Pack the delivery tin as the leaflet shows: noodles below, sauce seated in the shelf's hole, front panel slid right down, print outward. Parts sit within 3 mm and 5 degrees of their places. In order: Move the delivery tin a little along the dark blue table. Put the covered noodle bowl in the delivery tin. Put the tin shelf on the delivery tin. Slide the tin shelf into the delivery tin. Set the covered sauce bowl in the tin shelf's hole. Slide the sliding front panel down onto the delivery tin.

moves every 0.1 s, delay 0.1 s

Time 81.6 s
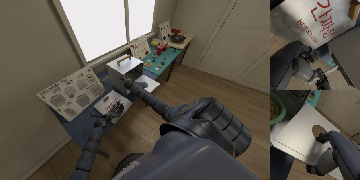C549 R511653383506600507567490574054t516513623i524585625m506579625r490543556l478542551e554623312 L470653350543480588491402482022t515472624i521434625m504435625r487435621l473433609e444630224 E461548

R496499503500500500500
R493499506
R491499507
R491500507
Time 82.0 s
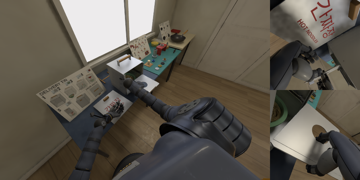C549 R508653385506600506567491574054t516513623i524585625m506579625r490543556l478542551e551622314 L470653350543480588491402482022t515472624i521434625m504435625r487435621l473433609e445630224 E461548

R491499508
R491499508
R490499508
R490500508
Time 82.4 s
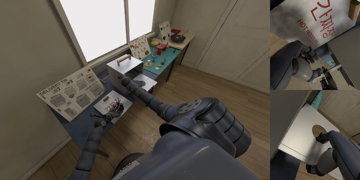C549 R504653389506600506567491574054t516513623i524585625m506579625r490543556l478542551e546621316 L470653350543480588491402482022t515472624i521434625m504435625r487435621l473433609e444630224 E461548

R490499508
R490499508
R490499509
R489499509
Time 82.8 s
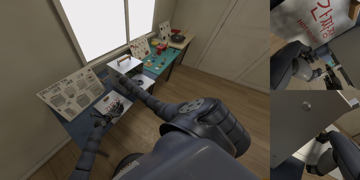C549 R500653393506600506567491574054t516513623i524585625m506579625r490543556l478542551e541619318 L470653350543480588491402482022t515472624i521434625m504435625r487435621l473433609e445630224 E461548

R489499509
R490499509
R494500505
R498499501
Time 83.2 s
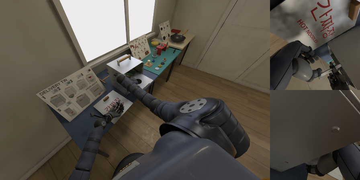C549 R496653396506600507567491574054t516513623i524585625m506579625r490543556l478542551e536617320 L470653350543480588491402482022t515472624i521434625m504435625r487435621l473433609e445629224 E461548

hold
hold
R500500500500500500500t502522497i499484499m499492498
Rt501507500i500495500m500497500
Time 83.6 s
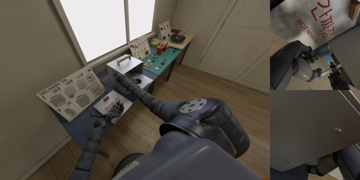C549 R495654396506600506567491574054t516513623i524585625m506579625r490543556l478542551e536617321 L470653350543480588491402482022t515472624i521434625m504435625r487435621l473433609e444630224 E461548

R500499500t500499500i500501500m500501500
Rt500499500i500502500m500502500
Rt500498500i500502500m500503500
Rt500498500i500503500m500504500
Rt500495501i500505501m500509500r500498504l500498504
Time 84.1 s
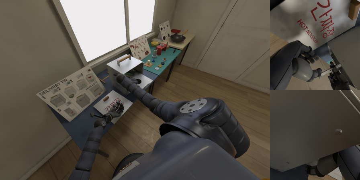C549 R496653396506600506567491574062t516508623i524589625m506583625r490543556l478542551e536617321 L470653350543480588491402482022t515472624i521434625m504435625r487435621l473433609e444630224 E461548

Rt499495501m500509500l500499503
Rt499496501i500500501m500507500r500498506l501498506
Rt500499500i500497500m500502500r500500504l501500503
Rt500501500i500497500m500498500r500500504l500500503
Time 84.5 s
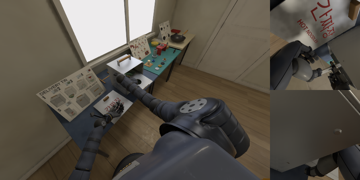C549 R496653397506600507567491574075t515502624i524592626m506593625r490541561l478539556e536617321 L470653350543480588491402482022t515472624i521434625m504435625r487435621l473433609e445630224 E461548

Rl500500502
Rr500500502
Rr500500502
Rl501500501
Rt500496500i500504500m500504500r500499501
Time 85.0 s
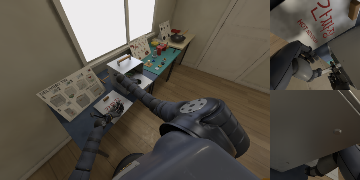C549 R496653397506600507567491574072t515503624i524591625m506590625r490541566l478539559e536617321 L470653350543480588491402482022t515472624i521434625m504435625r487435621l473433609e445630224 E461548

Rt500489500i500512500m500512500
Ri500510500
hold
R500498500t500498500
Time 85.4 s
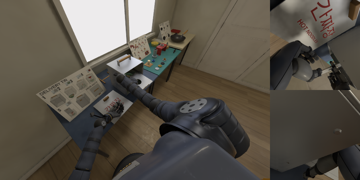C549 R496653396506600507567491574094t515492624i524601626m506602625r490540566l479539559e536617321 L470653350543480588491402482022t515472624i521434625m504435625r487435621l473433609e445630224 E461548

R500492500
R500484500
R500481499e503496506
R501481499t500504500i500496500m500496500
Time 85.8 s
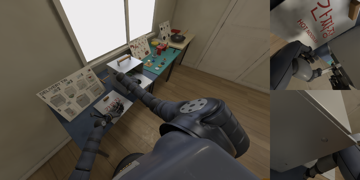C549 R496648396506600507567491574095t515492624i524601626m506602625r490540566l479539559e536616322 L470653350543480588491402482022t515472624i521434625m504435625r487435621l473433609e445630224 E461548

R506484498501496500500t500512500i500489500m500488500
R511487496502493500500t500512500i500489500m500488500
R515490494503490500500t500511500i500490500m500488500
R517492493504488500500t500512500i500490500m500488500
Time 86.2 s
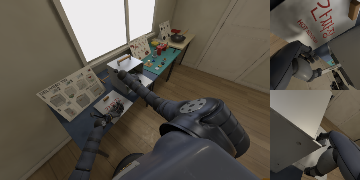C549 R500642395505599510559489580069t515505625i524589626m506589625r490540566l479539559e544617322 L470653350543480588491402482022t515472624i521434625m504435625r487435621l473433609e445630224 E461548

R515495494503489501500t500512500i500490500m500488500
R512496496503490501500t500510500i500490500m500488500
R510497497503490500500t500509500i500488500m500489500
R510497497504490500500t500508500i500494500m500495500
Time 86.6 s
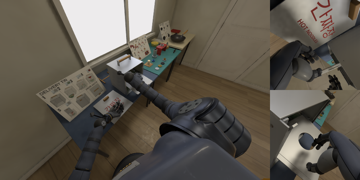C549 R505640393502599516545485588041t515518625i524575626m506573625r490540566l479539559e557618318 L470653350543480588491402482022t515472624i521434625m504435625r487435621l473433609e445630224 E461548

R511498497504488500500t500503500i500494500m500496500
R512498497504487500500t500503500
R512498497504486500500t500505499i500495499m500496499r500500499e536492493
R512499498505484501500t500502500i500500499m500499500r500501500
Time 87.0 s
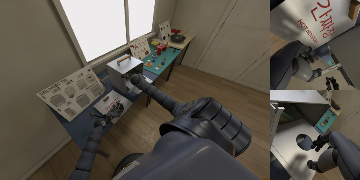C549 R510639392499597522528479594029t515524624i524568626m506569625r490540566l479539559e571616316 L470653350543480588491402482022t515472624i521434625m504435625r487435621l473433609e444630224 E461548

R512499499506483501500i500501500m500501500r500500501
R512499498506482500500r500500501
R512500499506482500500
R511500499505483501500
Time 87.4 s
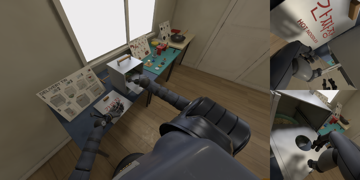C549 R515638392491595530502470596030t515524625i524569626m506570625r490540566l479540559e587610311 L470653350543480588491402482022t515472624i521434625m504435625r487435621l473433609e444630224 E461548

R510500499505484501500
R509500499505485500500
R509501500505486500500
R509501500504487501500
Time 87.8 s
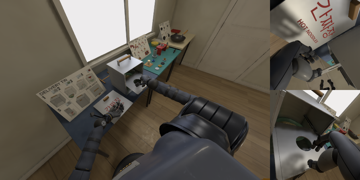C549 R519638392483593534480463591030t515524625i524569626m506570625r490540566l479540559e599601308 L470653350543480588491402482022t515472624i521434625m504435625r487435621l473433609e444630224 E461548

R509500500504486501500
R509500500505486500500e518475499
R509500500505486500500
R509500500504486500500
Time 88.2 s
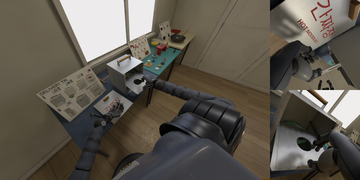C549 R522639392475590535462457582030t515524625i524569626m506570625r490540566l479540559e607591308 L470653350543480588491402482022t515472624i521434625m504435625r487435621l473433609e444630224 E461548

R509501500504486501500
R508501500505486501500
R509500500505486500500
R509500500504486500500
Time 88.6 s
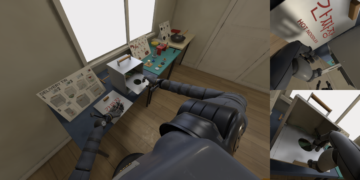C549 R526639392467588536446452569030t515524625i524569626m506570625r490540566l479540559e611582309 L470653350543480588491402482022t515472624i521434625m504435625r487435621l473433609e444630224 E461548

R508500500504486500500
R508500500504487500500
R505500500
R502500500501498500500
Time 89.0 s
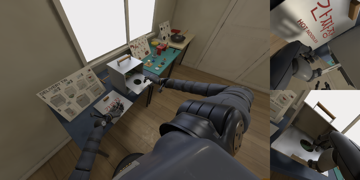C549 R529639392461586534435449556030t515524625i524569626m506570625r490540566l479540559e612576311 L470653350543480588491402482022t515472624i521434625m504435625r487435621l473433609e444630224 E461548

hold
hold
hold
hold
R498509502501500502500
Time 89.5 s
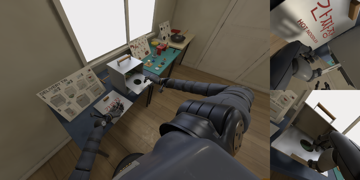C549 R529639393461586534435448556030t515524625i524569626m506570625r490540567l479540559e612577311 L470653350543480588491402482022t515472624i521434625m504435625r487435621l473433609e444630224 E461548

R496518503503500504500
R496520503503500504500
R497518502502500502500
R499515501501500501500
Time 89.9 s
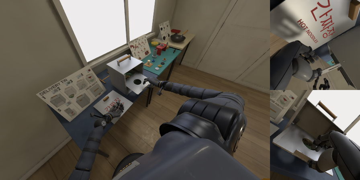C549 R527647394457582537437443554030t515524625i524569626m506570625r490540567l479540559e609587309 L470653350543480588491402482022t515472624i521434625m504435625r487435621l473433609e444630224 E461548

R499513500
R499507499
R500502500
hold
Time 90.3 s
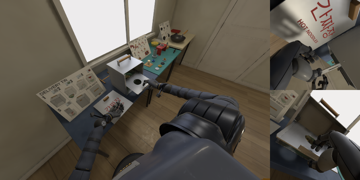C549 R527650394457582537438443553030t515524625i524569626m506570625r490540567l479540559e607590308 L470653350543480588491402482022t515472624i521434625m504435625r487435621l473433609e444630224 E461548

Rt500505500i500495500m500496500
Rt500506500i500494500m500495500
Rt500506500i500494500m500495500
Rt500505500i500494500m500495500
Rt500505500i500494500m500495500
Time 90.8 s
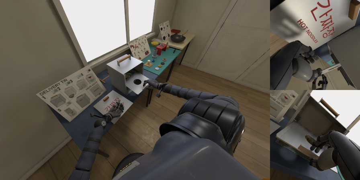C549 R527650394457582537438443553017t515531625i524562626m506564625r490540567l479540559e607590308 L470653350543480588491402482022t515472624i521434625m504435625r487435621l473433609e444630224 E461548

Rt500505500i500494500m500495500
Rt500505500i500493500m500495500
Rt500500499i500493500m500495500
Rt500500499i500494499m500495500
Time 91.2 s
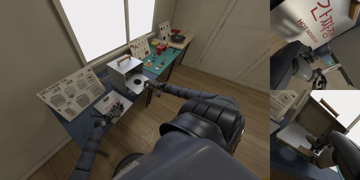C549 R527650394457582537438443553006t515535625i524554626m506557625r490540567l479540559e607590308 L470653350543480588491402482022t515472624i521434625m504435625r487435621l473433609e444630224 E461548

Ri499497499m500495500
Rm500495500
Rt501508498i498494498m500498498r500500499
Rt502516495i498491497m499496496r500500497l500500497
Rt502522492i497488495m499493495
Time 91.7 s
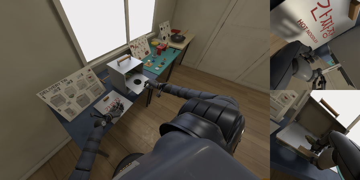C549 R527650394457582537438443553003t515535624i524552626m506553625r490540566l479540559e607590308 L470653350543480588491402482022t515472624i521434625m504435625r487435621l473433609e445630224 E461548

Rt502520493r500500497
Ri497488495m500492496r500500497l501500498
Rr500500497l501501498
Rr500500497l500501498
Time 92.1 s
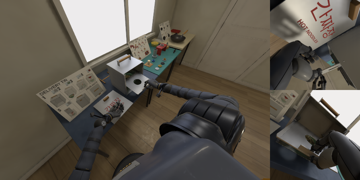C549 R527650394457582537438443554001t515537624i524552626m506553624r490540562l479540556e607590308 L470653350543480588491402482022t515472624i521434625m504435625r487435621l473433609e445629224 E461548

hold
Rr500500497l500500498
R498495502499500499500
R495491504497500497500r500501498l500501498
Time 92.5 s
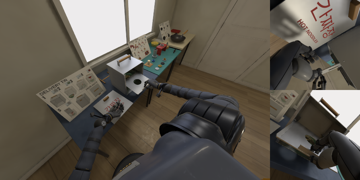C549 R527650394458583536437444554001t515537624i525552626m507553624r491540558l479540553e607589309 L470653350543480588491402482022t515472624i521434625m504435625r487435621l473433609e444630224 E461548

R490491508498499497500
R486494513499499498500
R482496517r499501499l500501499
R479497519
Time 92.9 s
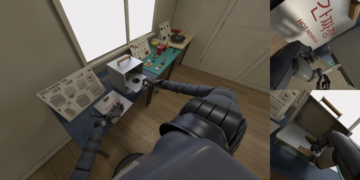C549 R521647400460586534435448555001t515537624i525552626m507553624r490541557l478542551e604584318 L470653350543480588491402482022t515472624i521434625m504435625r487435621l473433609e444630224 E461548

R478499519
R478499518r500502499
R477498518
R477498519
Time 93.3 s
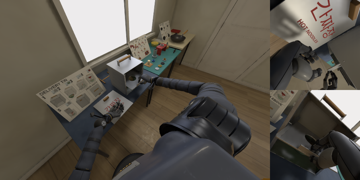C549 R511647408460586533435448555001t515537624i525552626m507552624r490543556l478542551e595586326 L470653350543480588491402482022t515472624i521434625m504435625r487435621l473433609e444630224 E461548

R478498520
R478498519
R480498517
R482499515
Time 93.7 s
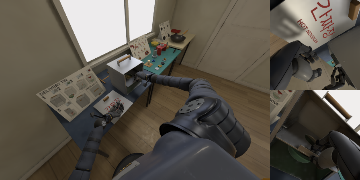C549 R502647416460586533435448555001t515537624i525552626m507552624r490543556l478542551e585586333 L470653350543480588491402482022t515472624i521434625m504435625r487435621l473433609e445630224 E461548

R486499512
R489498508
R494498504
R498499501
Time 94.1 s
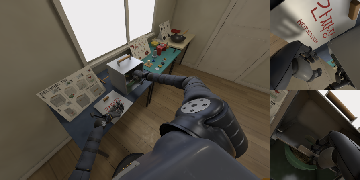C549 R497647420460586533435448555001t515537624i525552626m507552624r490543556l478542551e580586337 L470653350543480588491402482022t515472624i521434625m504435625r487435621l473433609e445629224 E461548

hold
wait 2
R500499501
hold
R499498501
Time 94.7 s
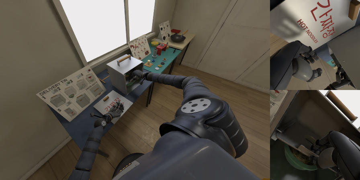C549 R497647420460585534435448555001t515537624i525552626m507553624r490543556l478542551e579586337 L470653350543480588491402482022t515472624i521434625m504435625r487435621l473433609e444629224 E461548

hold
hold
hold
R500500500500500500500t501515495i497491497m499495498
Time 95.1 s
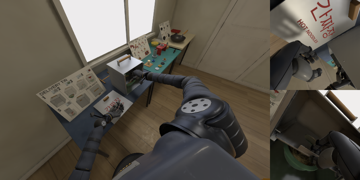C549 R497647421460585534435448555001t515537624i525552626m507553624r490543556l478542551e579586337 L470653350543480588491402482022t515472624i521434625m504435625r487435621l473433609e445629224 E461548

Rt500505498i499497499m500498499
Rt500499500i500501500m500501500
Rt500498500i500503500m500502500
Rt500497500m500503500
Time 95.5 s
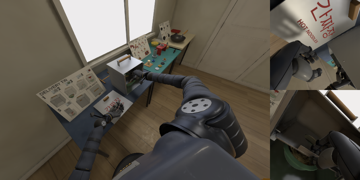C549 R497647421461586533435448556004t515535624i525553626m507554625r490543556l478542551e579586337 L470653350543480588491402482022t515472624i521434625m504435625r487435621l473433609e445630224 E461548

Rt500496500i500504500m500504500
Rt500493500i500510499m500509500r500498504l501498503
Rt500496500l501497504
Rt500499500i499506499r500498506l500499503
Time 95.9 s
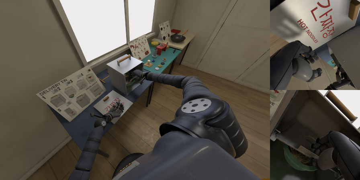C549 R497647421460585534435448555017t515529624i525561625m507561625r490542558l479541553e579586337 L470653350543480588491402482022t515472624i521434625m504435625r487435621l473433609e444630224 E461548

Ri499502500r500500504l500499502
R500498499r500500504l500500502
R501492498
R504485496r500500502l500500502
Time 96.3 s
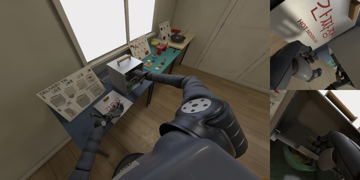C549 R497647420460585534435448555020t515529624i524565625m507564625r490541564l478540556e580585337 L470653350543480588491402482022t515472624i521434625m504435625r487435621l473433609e445629224 E461548

R509483492r500500502
R514485488l500500502
R520489482r500499501
R524491478
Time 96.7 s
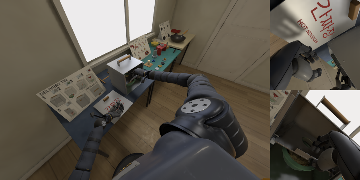C549 R502640416461585534435448555020t515529624i524565625m507564625r490541566l478540558e589580334 L470653350543480588491402482022t515472624i521434625m504435625r487435621l473433609e445630224 E461548

R521492481l501500501
R515494487500500500500
R507497493
Rl500499501
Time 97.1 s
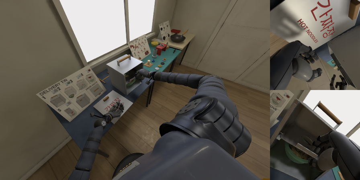C549 R510637410461585534435448556020t515529624i524565625m507564625r490540566l479540559e597578329 L470653350543480588491402482022t515472624i521434625m504435625r487435621l473433609e444630224 E461548

hold
hold
L495493494
L489485487500499499500
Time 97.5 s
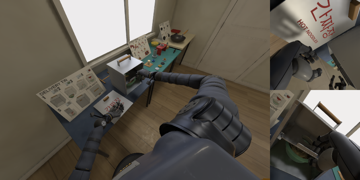C549 R510637409461586534435448556020t515529624i524565625m507564625r490540566l479539560e597578329 L470653350543480588491402482022t515472624i521434625m504435625r487435621l473433609e444630223 E461548

L481477480500497500500
L476470476501497500500
L475467474501497500500
L475467474500497500500e487502475
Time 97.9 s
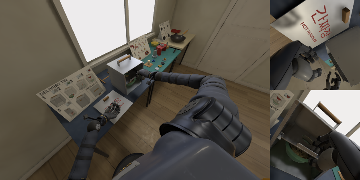C549 R510637409461586534435448556020t515529624i524565625m507564625r490540566l479539560e597578329 L462642341539480590492402482022t515472624i521434625m504435625r487435621l473433609e441632212 E461548

L475467474500497500500e485501476
R500500500 L474467474501497500500e486500478
L475467473501497499500
L475466473500497499500e499500482
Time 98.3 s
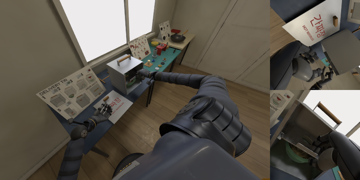C549 R510637409461586534435448556020t515529624i524565625m507564625r490540566l479539560e597577329 L451628329535480592493402481022t515472624i521434625m504435625r487435621l473433609e435632202 E461548

L475466474500496500500e503501485
L476467474501496500500e506502488
L475467474501497500500e500500489
L474467474501497500500
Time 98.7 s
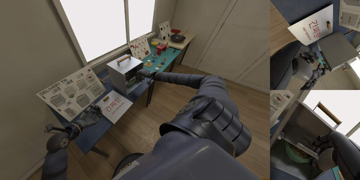C549 R510637409461585534435448556020t515529624i524565625m507564625r490540566l479539560e597577329 L440613317530480593493402481022t515472624i521434625m504435625r487435621l473433609e436632196 E461548

L474467474500497500500e492498494
L475467474500497500500e497500498
L475467474501497500500e491497497
L476468475501497500500
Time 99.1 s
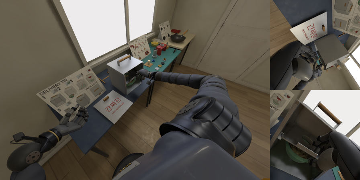C549 R510637409461586534435448556020t515529624i524565625m507564625r490540566l479539560e597577329 L429599305525480595495402481022t515472624i521434625m504435625r487435621l473433609e433631194 E461548

L480473480
L485481486500498500500
L492490493
L498496498
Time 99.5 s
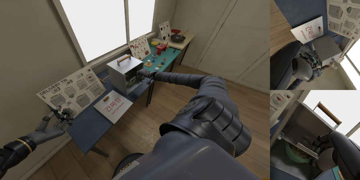C549 R510637409461586534435448555020t515529624i524565625m507564625r490540566l479539560e597577329 L421589297522480595495402481022t515472624i521434625m504435625r487435621l473433609e427629193 E461548

hold
hold
B500500499
B499500492
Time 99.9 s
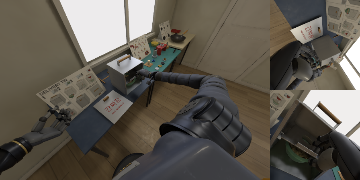C549 R510637409461586534435448556020t515529624i524565625m507564625r490540566l479539560e597577329 L421588297522480595495402481022t515472624i521434625m504435625r487435621l473433609e427628193 E461548

B497500479
R502500500 B494500464
L503499500 B492500451
R503499499 L503499500 B491500441
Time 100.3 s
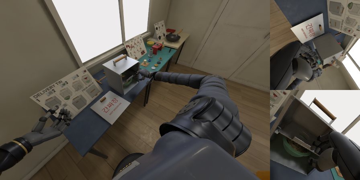C549 R511637409461586534435448556020t515529624i524565625m507564625r490540566l479539560e600577326 L421588297522480595495402481022t515472624i521434625m504435625r487435621l473433609e427629194 E461548

R502499499 B489501434
R501500500 B488501429
B488501428
B489501430
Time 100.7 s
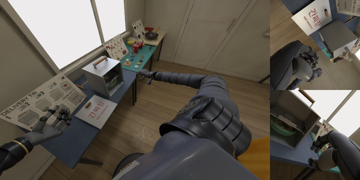C549 R511637409461586534435448556020t515529624i524565625m507564625r490540566l479539560e601577326 L421588297522480595495402481022t515472624i521434625m504435625r487435621l473433609e427629195 E461548

L500500500 B490501435
B491501443
B492500454
R498500499 B494500467
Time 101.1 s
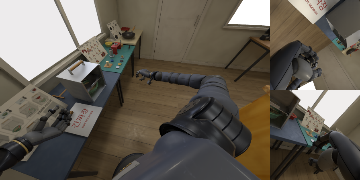C549 R511637409461585534435448556020t515529624i524565625m507564625r490540566l479539560e599577327 L421588297522480595495402481022t515472624i521434625m504435625r487435621l473433609e426629194 E461548

B497500480
R498500500 L498501499 B500500491
R497500501 L497501499 B506500491
B514500481
